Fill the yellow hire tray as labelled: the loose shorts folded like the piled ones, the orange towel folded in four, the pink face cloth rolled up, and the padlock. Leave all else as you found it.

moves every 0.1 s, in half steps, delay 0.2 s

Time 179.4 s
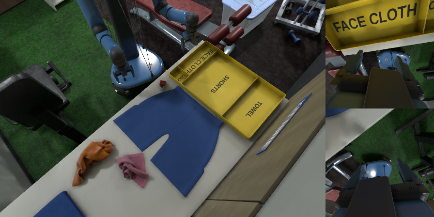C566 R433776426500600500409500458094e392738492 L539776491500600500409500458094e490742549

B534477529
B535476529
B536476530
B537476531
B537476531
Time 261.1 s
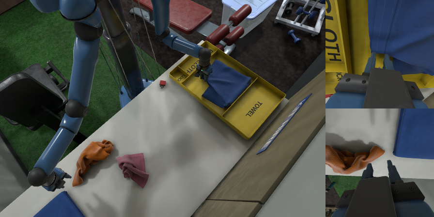C566 R367766270500600500448500414044e394707345 L560789434509599485570483430035e492742491

L491444486481502510504
L490446481481502512500
L491448479480502514504
L491448477481502512500
L490448473479502511504
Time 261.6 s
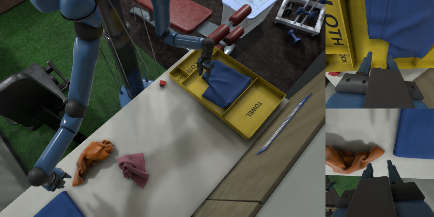C566 R367766270500600500448500414044e394707345 L558775430500595469570478432048e495742489

L491448471478502513500
L491446469480502514504
L490444465481502512500
L490444463481502512504
L491444461481502512500
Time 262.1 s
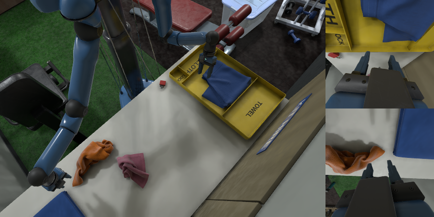C566 R367766270500600500448500414044e394707345 L555759421488586450572473436056e500742486

L492446463481502512500
L495466478488500507500
L498488493495500503500
hold
hold
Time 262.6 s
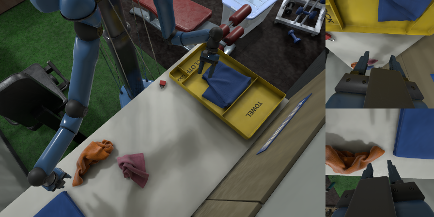C566 R367766270500600500448500414044e394707345 L554748414481578440574471439060e504742484

hold
R500508500e500510500 L500510500e500510500
R500524500e500526500 L500524500e500524500
R500538500e500538502 L500538500e500538500
R500548500e500542500 L500548500e498542501
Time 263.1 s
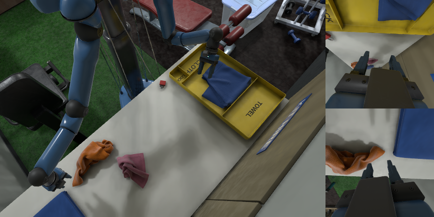C566 R367770270500600500448500414044e394709345 L553752414480577440574471439060e504744484

R500550500e500542500 L500550500e495542503
R500544500e500542500 L502544500e498540501
R500540500e500542500 L500542502e500540500
R500538500e500542500 L500540502e500542500
R500540500e500542500 L500540500e500542500
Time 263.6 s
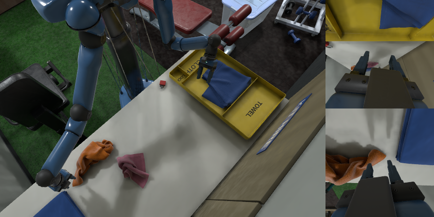C566 R367782270500600500448500414044e394721345 L554764414481577440574471439060e504756484

R500534500e500542502 L500532500e504540499
R500520500e500534502 L500518500e505530497
hold
hold
R500498502
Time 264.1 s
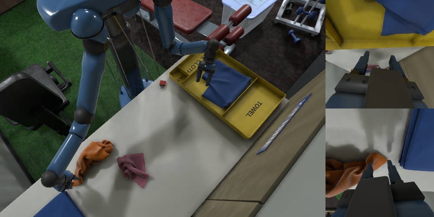C566 R367789269500600500448500414044e394730345 L554771414481577440574471439060e505765484

hold
hold
R500514502
R499526504
R497528503500498500500
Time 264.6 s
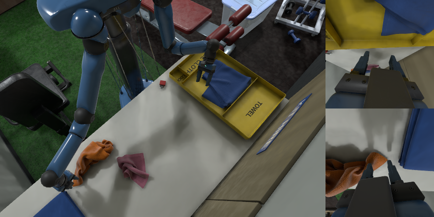C566 R367789270500600500448500414044e394729345 L554771414481577440574471439060e504764484

R497524503
R500522502
R500520502500498500500
R500516500
R500514500
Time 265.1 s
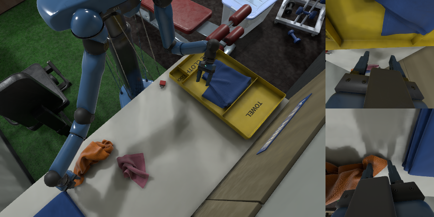C566 R367796270500600500450500414044e394729345 L554771414481577440574471439060e504764484

R500516500
R500520500
hold
hold
hold
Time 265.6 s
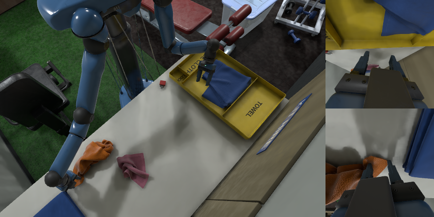C566 R367796270500600501450501413044e394728344 L554771414480577440574471439060e504764484

R500516500e504518507 Le502506499
Re504530509 Le507514496
Re504538509 Le512522493
Re504540509 Le514526491
R500518500e504538507 Le514524491
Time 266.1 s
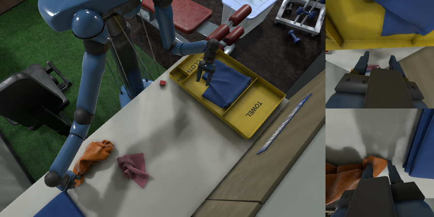C566 R367796270501600501450501413044e394732345 L554771414481577440574471439060e506767483

Re502532507 Le512520495
hold
hold
hold
hold
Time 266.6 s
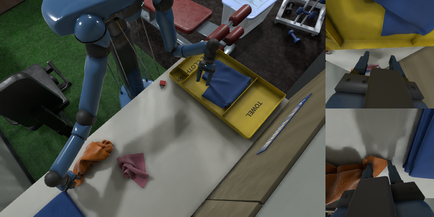C566 R367796270501600501450501413044e394736345 L554771414481577440574471439060e508771481

R498518501502500499500
R498516501509500496500
R498518501512500495500
R498516501512500495500 L499500498
R500516502507500498500
R500516502504500499494
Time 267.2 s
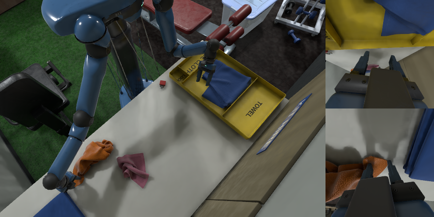C566 R367797270505600508450510414044e391727339 L554771414480577440574471439060e508771482

hold
R499518504502500499490
R501518506504500499500
R502516509504500499490
R504516509504500499490
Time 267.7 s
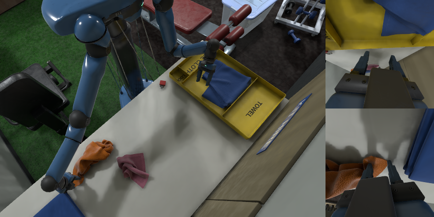C566 R367797270506599509450511414040e390725338 L554771414480577440574471439060e508771482

R505516512504500499490
R505514512504500499495
R505514512504500501490
R504514509500500502500
R504514509498500501494
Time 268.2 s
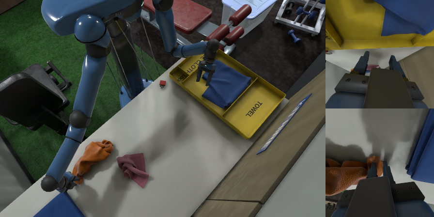C566 R368797272507599511450513414015e391727339 L554771414480577440574471439060e508771482

R506512510497500503500
R504514507495500505495
R504514509493500504500
R504512509493500504500
R504512507495500503500
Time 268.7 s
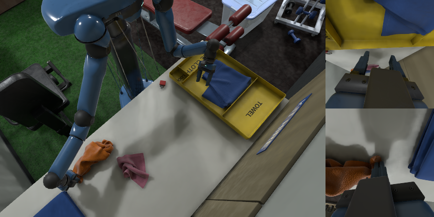C566 R368797274504600506450507414003e394736345 L554771414480577440574471439060e508771482

R503512505497500503500
hold
hold
hold
R503510505 L499498498
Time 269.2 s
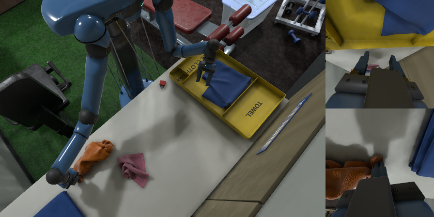C566 R369796274502600502450503413003e395740348 L554771414480577440574471439060e508771482

R503504505e501496502 L499492498e500492500
R501494502e501484502 L500480498e500482500
R500480502e500472500 L500470500e500470500
R500466502e500464500 L500464502e498464501
R500454500e500460500 L500456502e500458500
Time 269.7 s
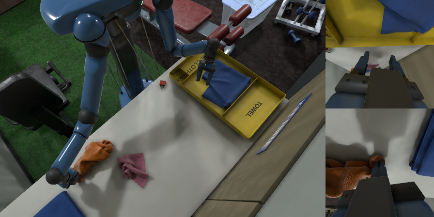C566 R369794275502600503450504413003e395737348 L554767414481577440574471439060e508767481

R502446500e500458500 L500448500e505458497
R502448500e500458500 L500450500e505458497
R500458500e500458500 L500458500e500458500
R498462500e500458500 L500462500e498460501
R498460500e500458500 L500460500e500460500
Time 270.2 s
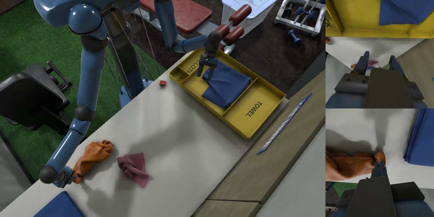C566 R369780275502600503450503413003e395726348 L554753414481577440574471439060e509756481

R500458502e500460500 L500458500e500460500
R500458500e500460500 L500460500e500458500
R500460500e500460500 L500460500e500460500
R500460500e500460500 L500460500e500460500
R500458500e500460500 L500458500e500460500
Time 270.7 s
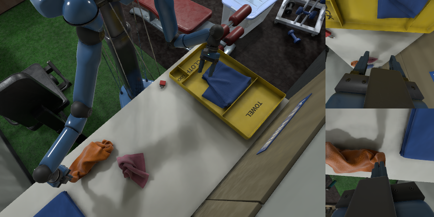C566 R369770275502600503450503413003e395714348 L554743414480577440574471439060e509745481

R500460500e500460500 L500460502e500460502
R500460500e500460500 L500460502e500460500
R500462500e500460500 L500462500e498460501
R500460500e500460500 L500460500e498460500
R500460502e500460500 L500460500e500460500
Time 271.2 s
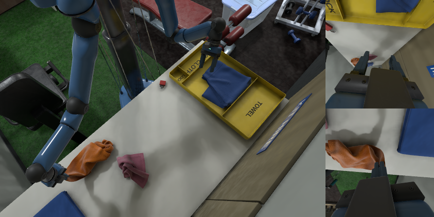C566 R369759275502600503450503413003e395703348 L554732414481577440574471439060e509734481

R500460502e500460500 L500462500e498460501
R500460500e500458500 L500460500e498460501
R500458500e500458500 L500458500e500458500
R502458500e500458500 L500458500e500458500
R502458500e500458500 L500458502e500458500
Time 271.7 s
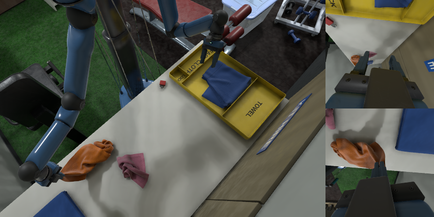C566 R369746275502600503450503413003e395692348 L554719414481577440574471439060e509722481

R500462500e500458500 L500462502e498460501
R500468502e500460500 L500468500e495460503
R500478502e500468500 L500478500e495470503
R500488500e500484500 Le498484501
L500498500
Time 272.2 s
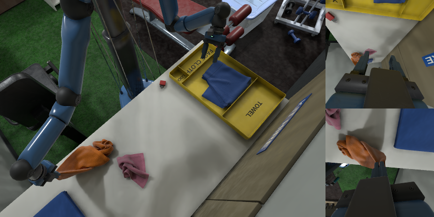C566 R369739275502600503450503413003e395681348 L554711414481577440574471439060e508712481

R500498500
hold
hold
hold
L500498502
R502482500493500502500
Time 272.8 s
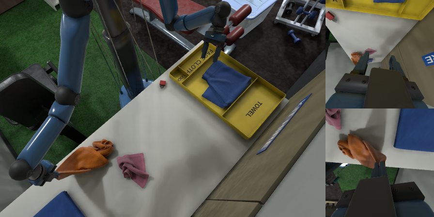C566 R369738275502600503450503413003e395681348 L554711414481577440574471439060e508711482

R506456501484498506500
R511436507478496507500
R514430510475496508500
R516428510473496510500
R515428508475496508500
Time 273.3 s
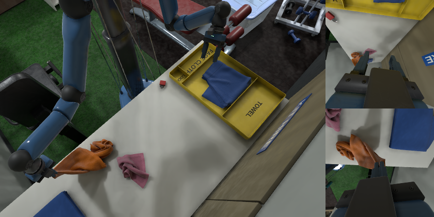C566 R371726276496599487452487413003e399689356 L554711414481577440574471439060e508711482

R515428508475494508500
R517428506475494508500
R519430507475496508500
R519428509473496510500
R520424511473496510500
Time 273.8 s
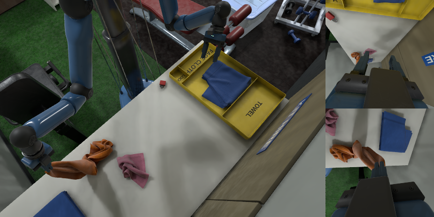C566 R376706278489592464458462417000e403696363 L554711414481577440574471439060e508711482

R520430509477496509500
R511458505486498505500
hold
hold
R498500500
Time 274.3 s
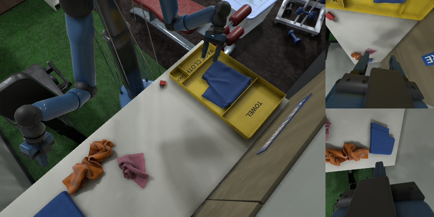C566 R380693280485584448463446424000e405698366 L554711414480577440574471439060e508711482

R500498500
hold
hold
R488520499507506496509
R474542496516512492518
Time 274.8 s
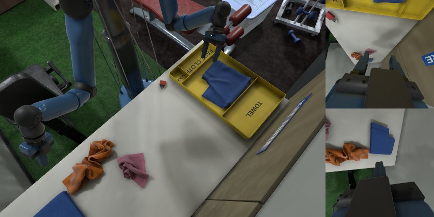C566 R379693280485584448463447424000e405698366 L554711414481577440574471439060e508711482

R466550494519516490500
R466548494519516490527
R468546496519514490500
R470544497519514490511
R472544497519516490500
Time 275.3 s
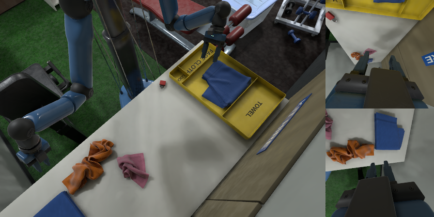C566 R371705278487593465449464422027e401695362 L553711414481577440574471439060e508711482

R472544497517516490509
R470546497517514490500
R468546494519514490508
R470546495519516490500
R472544495519516490509
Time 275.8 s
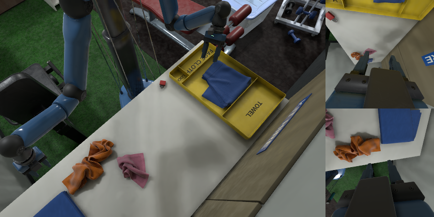C566 R363718277493598484435483426053e395688356 L554711414480577440574471439060e508711482

R472544495519514490500
R474540498516512492500
R484524500509508496500
R494506501502504499500
hold
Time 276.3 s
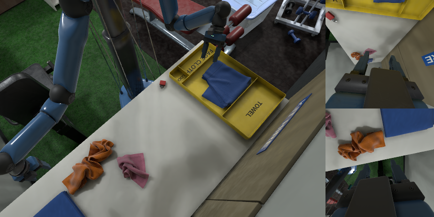C566 R356729276500600500426500433062e389679349 L553711414481577440574471439060e508711482

R502498500
hold
hold
R500502500 L500502500
R500508500e500508500 L500508500e500508500
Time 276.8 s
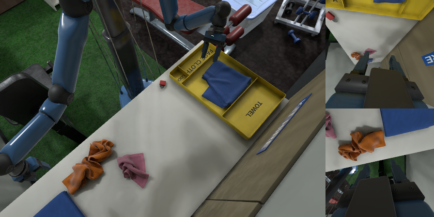C566 R357729276500600500425500433062e389679349 L554711414481577440574471439060e508711482

R500518502e500520500 L500518500e500520500
R500528502e500530500 L500528500e500530500
R500536500e500536500 L500536500e500536500
R500544500e500540500 L500544500e498540501
R500550500e500542500 L500552500e493542502
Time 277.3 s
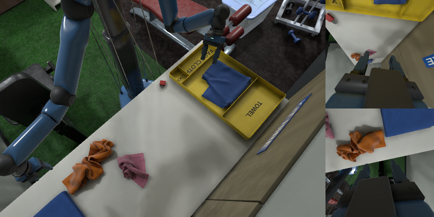C566 R356735276500600500425500433062e389685349 L554717414481577440574471439060e508717482

R500546500e500540500 L500546502e498542501
R500540500e500540500 L500538502e500540500
R500536500e500540500 L500536500e502540499
R500538500e500540500 L500540500e500540500
R500540500e500540500 L500542500e500540500
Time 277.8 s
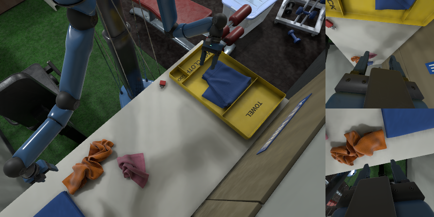C566 R356748276500600500425500433062e389696349 L553730414480577440574471439060e507728482

R500540500e500540500 L500538500e500540500
R500540500e500540500 L500538500e500540500
R500538500e500540500 L500538500e500540500
R500536502e500540500 L500538500e502540499
R500538502e500540500 L500540500e500540500
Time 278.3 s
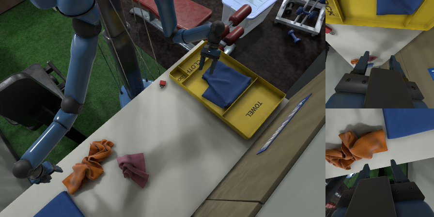C566 R356760276500600500425500433062e389707349 L553742414481577440574471439060e507740482

R500540500e500540500 L500538500e500540500
R500540500e500540500 L500540502e500540500
R500540500e500540500 L500540500e500540500
R500540500e500540500 L500540500e500540500
R500540500e500540500 L502538500e502540499
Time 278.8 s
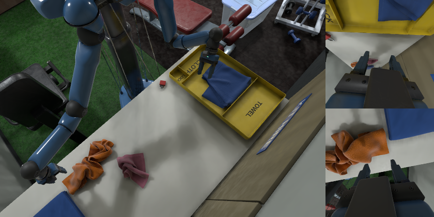C566 R356771276500600500425500433062e389718349 L553753414480577440574471439060e507751482

R500536500e500540500 L502536500e502540499
R500538500e500540500 L500540500e500540500
R500538500e500540500 L500540502e500540500
R500540502e500540500 L500540502e500540500
R500538500e500540500 L500538500e500540500
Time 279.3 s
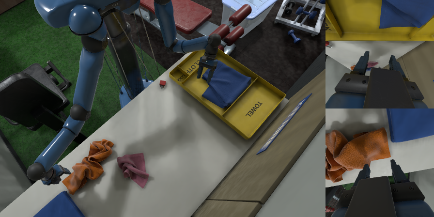C566 R356781276500600500425500433062e389729349 L554763414480577440574471439060e507762482

R500532500e500540500 L500532500e502540499
R500524500e500536498 L500524500e507536496
R500514500e500522500 L500514500e505522497
hold
hold
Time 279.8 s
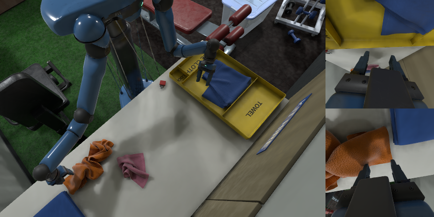C566 R356789276500600500425500433062e389739349 L554771414481577440574471439060e508771481

R500502502
hold
L500502500
R500502500
R502514500
R503526503
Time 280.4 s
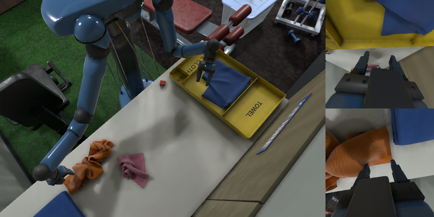C566 R356789276500600500425500433062e389739349 L554771414481577440574471439060e508771482

R503528503
R501526502
R501522502
R500518500
R500516500
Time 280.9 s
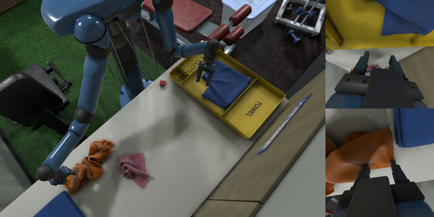C566 R357795277500600500425500433062e390740349 L554771414481577440574471439060e508771482

R500518500
R500520500
R500522500
hold
R500522502
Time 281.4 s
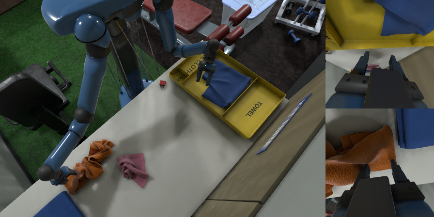C566 R357797277501600500426501433062e389739349 L554771414480577440574471439060e508771482

hold
hold
R500522500504500499500
R500520500507500496500
R500520500507500498500
R500520502505500497492
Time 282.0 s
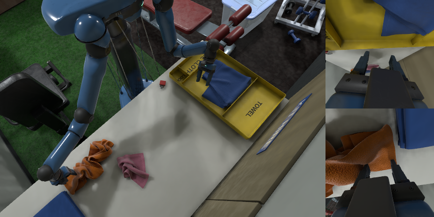C566 R357797277504600502426505433062e388736347 L554771414480577440574471439060e508771482

hold
hold
R501522502502500499504
R503520503504500499493
R505522505
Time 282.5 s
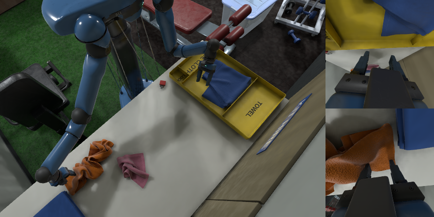C566 R357797276505600503426506433054e388735346 L554771414480577440574471439060e508771482

R506522508505500497490
R508520508505500495492
R508522510505500497490
R510522511505500497500
R510520511505500497490
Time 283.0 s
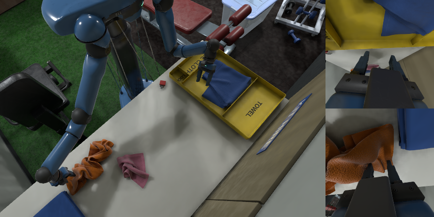C566 R358797277506600504426507433035e388735347 L554771414480577440574471439060e508771482

R510520511505500495490
R508520510505500497494
R510520511505500497500
R510520511505500495492
R510520511507500496500
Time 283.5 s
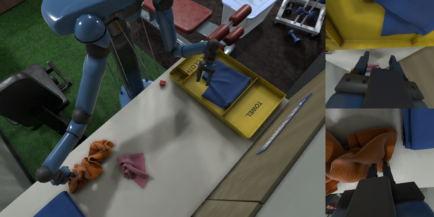C566 R359797278507600506426509433020e388737347 L554771414480577440574471439060e508771482

R508520510507500498493 L499500498
R509520513504500499500
R509518513502500500494
R510518511500500502494
R508518508499500504495
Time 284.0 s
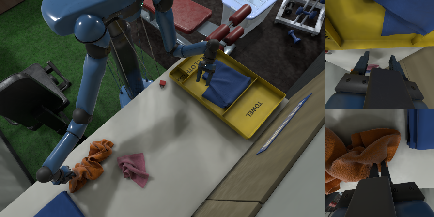C566 R361797280509599507426511434011e389738348 L554771414480577440574471439060e508771482

R508518508499500504500
R506516508499500504500
hold
hold
hold
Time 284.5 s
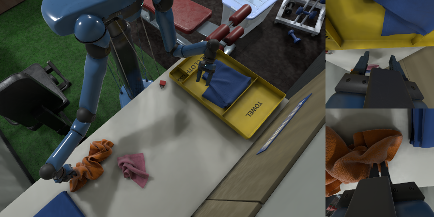C566 R362797281505600503426506434011e391742351 L554771414480577440574471439060e508771482

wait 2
R503514505 L499498498
R503508505e503496503 L499490498e500492500
R503498505e503486503 L500480498e500482500
R501484502e501474502 L500472498e500470500
R502468500e502464500 L500464500e500464500
R502454500e500458500 L500456502e502458499
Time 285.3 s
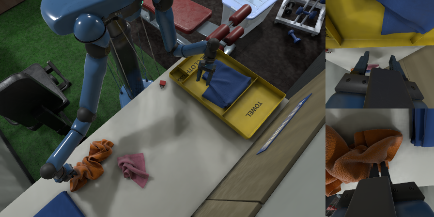C566 R362796281505600505426507434011e391739352 L554768414481577440574471439060e508768481

R500446502e500458500 L500448502e505458497
R500452500e500458500 L500454500e502458499
R500456500e500458500 L500458500e500458500
R500460500e500458500 L500460500e500458500
R500458500e500458500 L500458500e500458500
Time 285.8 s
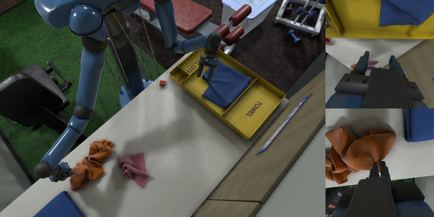C566 R362783281505600505426507434011e391728352 L554755414481577440574471439060e509756481

R500458500e500458500 L500458500e500458500
R500460500e500458500 L500460500e500460500
R500460500e500460500 L500460500e500460500
R500460500e500460500 L500460500e500460500
R500458500e500460500 L500458500e500460500
